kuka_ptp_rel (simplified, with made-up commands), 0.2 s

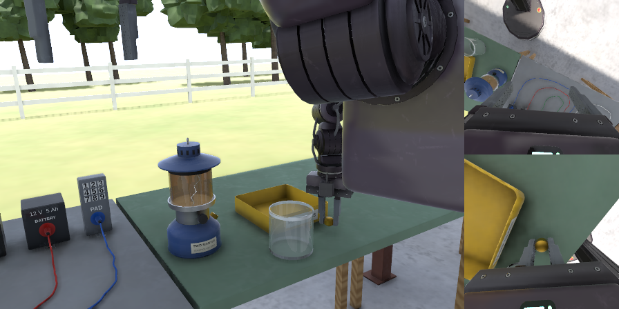R joints 93 74 -125 121 -61 -15 31, 330 -310 39, -1 0 -100, -98 -21 0, 24. L joints -9 146 35 106 -84 57 133, 405 260 468, 0 0 -100, 0 100 0, 110. Torso joints 824. Base. Camera -54 536 452, 62 -75 -25, -78 -63 -4

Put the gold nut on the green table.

R: PTP_REL {A1 -2.05, A2 -0.53, A3 -0.70, A4 -1.24, A5 2.61, A6 -1.12, A7 -0.85}
R: GRIP(12.2)
L: PTP_REL {A1 0.04, A2 -0.01, A3 0.03, A4 0.05, A5 -0.01, A6 0.01, A7 0.04}
